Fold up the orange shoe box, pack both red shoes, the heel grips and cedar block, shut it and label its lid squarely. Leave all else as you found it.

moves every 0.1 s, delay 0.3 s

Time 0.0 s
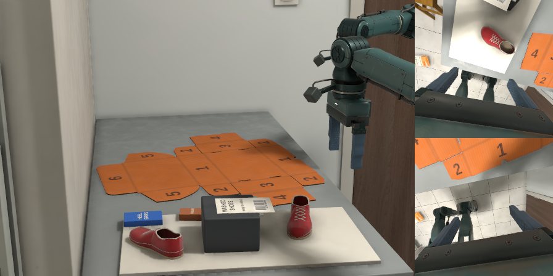C517 R593615664499600500483499599110e648561715 L569612562501600500482500598110e612571502

hold
R499500500
R497501500499499502500
R492502500498498504500
R485503499497496507500e500505501
R478503499497495510500e500505501
R473502499497494513500e501510503
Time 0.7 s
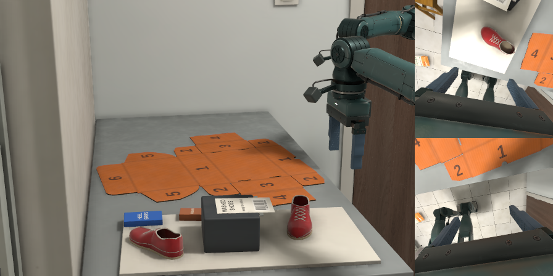C517 R592615664498600500482500598110e648561715 L569612562501600500482500598110e612571502

R468502498496492515500e499515503
R462501498496490518500e499517503
R457499498497488521500e500520504
R453495498498486525500e499524503
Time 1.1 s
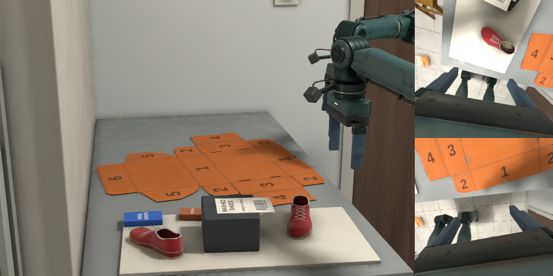C517 R580616664479598493472501596110e648566716 L569612562501600500482500598110e612571502

R450491497500485528500e497526502
R448487496502484530500e495525502
R448483494505483532500
R448478492509482535500e491526498
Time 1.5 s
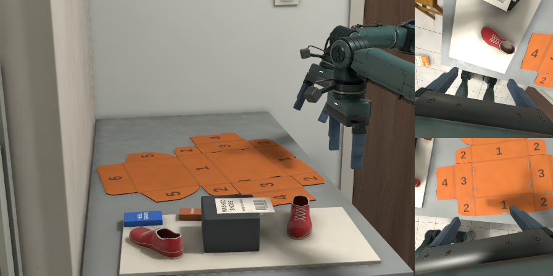C517 R563615664454587486457492590110e648573717 L569612562501600500482500598110e612571502

R451474490513482537500e489527496
R455469485516481538500e485526493
R460465480519481540500e483525491
R467463473522481542500e481523489
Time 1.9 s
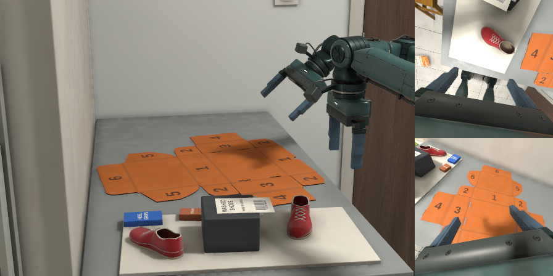C517 R542608662423560478447459574110e645585717 L569612562501600500482500598110e612571502

R475463465526481543500e479522487
R483464458529482544500e477520485
R492466450531482545500e474516483
R501470442533483546500e473515481
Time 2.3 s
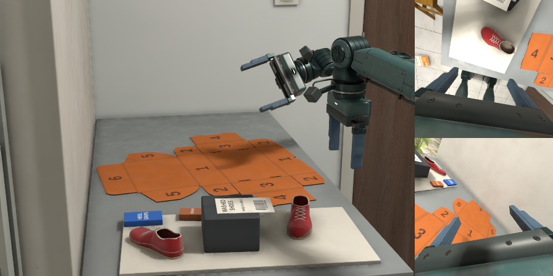C517 R526594652408519465467415540110e638595714 L569612562501600500482500598110e612571502

R510476437534483547500
R517486434535483548500
R523496433536482548500
R527506433536482548500
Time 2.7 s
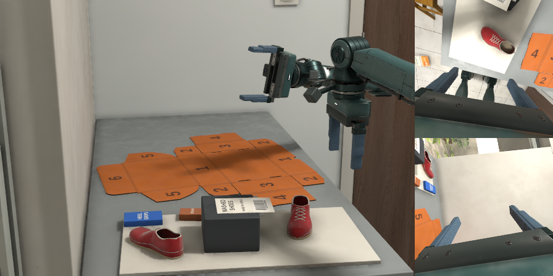C517 R523580630420484442526404491110e627602707 L569613562501600500482500598110e612571502

R530516437536481548500
R530527443537480547500
R528536451537480546500
R524543462536479543500
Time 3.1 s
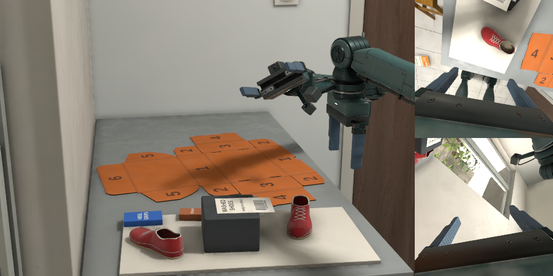C517 R534581597460483410588467467110e612603695 L569612562501600500482500598110e612571502

R518548473536478541500
R511550485536477539500
R505548496536477535500
R499545506535478532500
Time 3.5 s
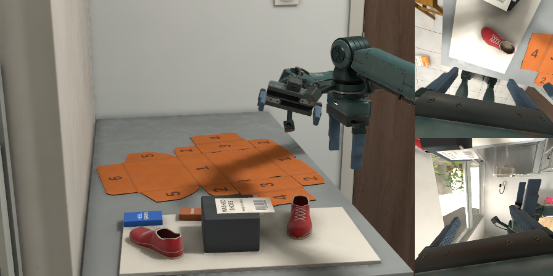C517 R543596581488515402594532493110e604598688 L569612562501600500482500598110e612571502

R493538514533480529500
R488532521533481525500
R484524525532483522500
R482517528529484519500
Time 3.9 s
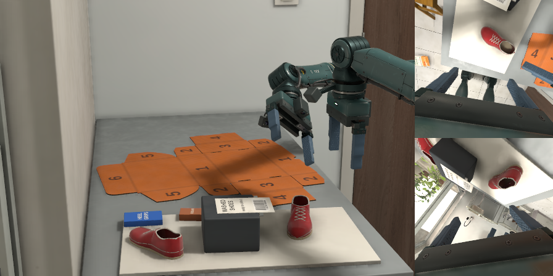C517 R544616581499561421562562548110e597591679 L569612562501600500482500598110e612571502

R482510529526487516500
R483505528524489513500
R484500525522491511500
R486498522518493508500
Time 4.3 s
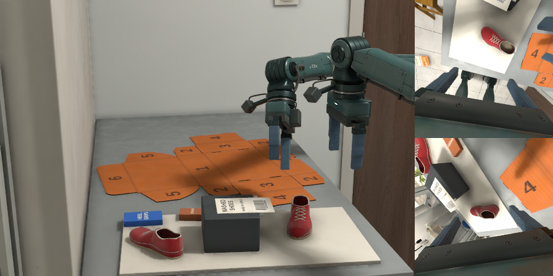C517 R537626594491591459525542587110e592581671 L569612562501600500482500598110e612571502

R489497518514495506500
R492497514511497505500
R495497508507498503500
hold
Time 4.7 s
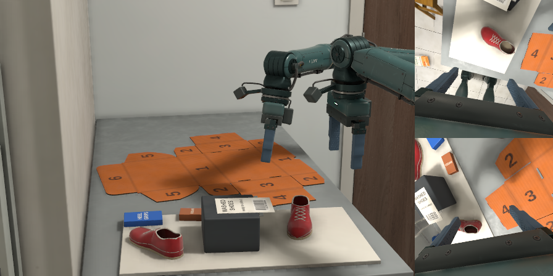C517 R531625603484597482512520597110e591576668 L569612562501600500482500598110e612571502

hold
hold
R500500500 B500499500
B501497500
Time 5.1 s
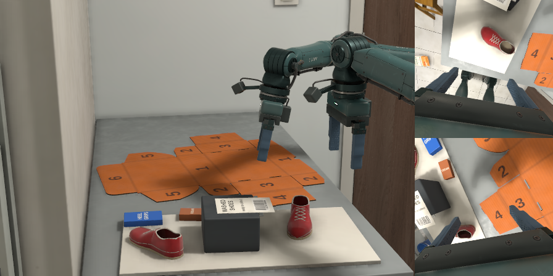C517 R530624606481598490509512599110e591574666 L569612562501600500482500598110e612571502

B502493500
B502490499
B503486499
B504483499
B504480500
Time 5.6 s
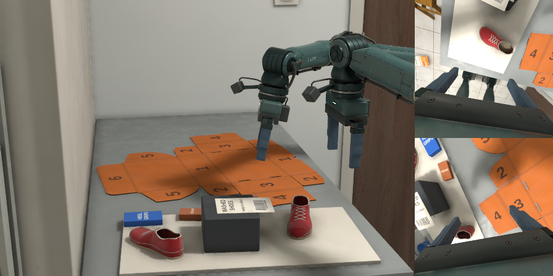C517 R529624608481598490509512599110e590574669 L568613564501600500482500598110e611571505

B505478499
B506475499
B507472499
B507469499
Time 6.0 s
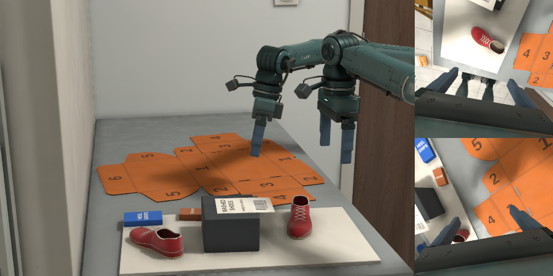C517 R526624616481598490509512599110e587574677 L565612572501600500483500598110e608571513

B507467498
B507465498
B508464499
B508463499
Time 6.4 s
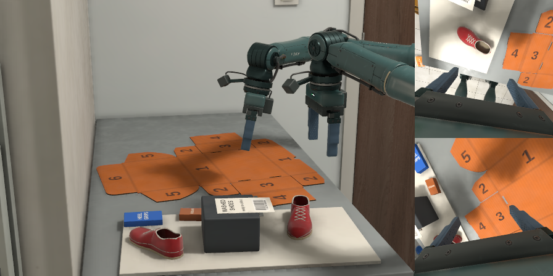C517 R521624629481598490509512599110e582574689 L560612585501600500483500599110e602571525

B509462498
B509461498
B509461499
B509460499
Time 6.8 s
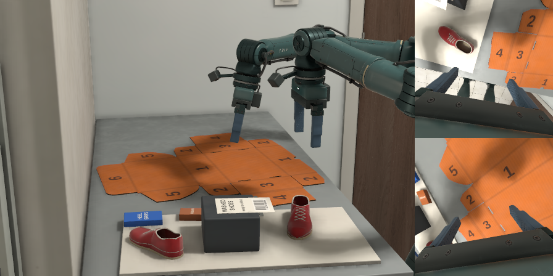C517 R515624645481598490510512599110e577574705 L554612601501600500484500599110e596571541

B509460498
B508460498
B508461498
B508463499
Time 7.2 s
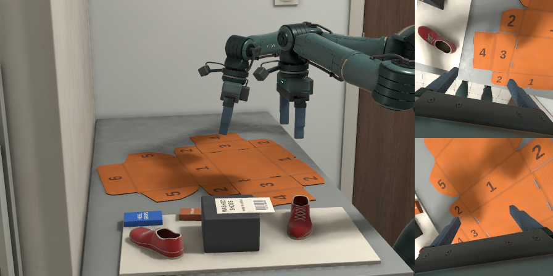C517 R509624660481598490510512599110e572574717 L548612615501600500484500599110e591571553

B509464499
B508465499
B507466498
B507469498
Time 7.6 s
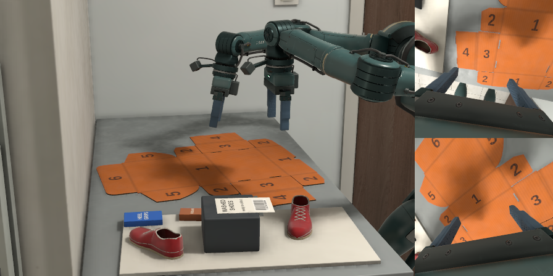C517 R503624676481598490511512599110e566574734 L542612631501600500484500599110e584571569

B507472499
B506474499
B505476499
B504479499
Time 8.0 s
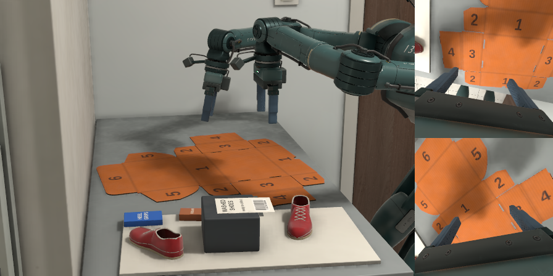C517 R498624690481598490511512599110e561574748 L536612646501600500485500599110e578571584

B504482499
B504486499
B503489500
B502492500
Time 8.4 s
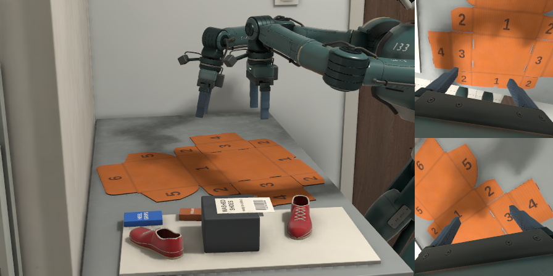C517 R494624701481598490512512599110e557574760 L532612656501600500485500599110e573571595

B501495500
hold
hold
R492520491501493501475 L491513488501500503475
